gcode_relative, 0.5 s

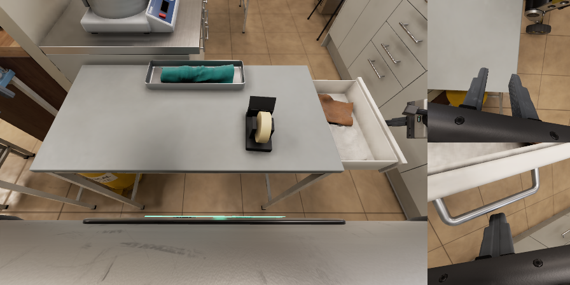R 457 -611 733, 47 4 -88, 88 0 47, 0. L 321 394 1001, 0 -24 -97, -98 17 -4, 30. Base. Head 0 62. Camera 104 0 1250, 47 0 -88, 0 -100 0

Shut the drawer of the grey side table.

T1 G91 G1 X-0.7 Y2.7 Z-6.2 A0.0 B0.0 C0.0 S0.3
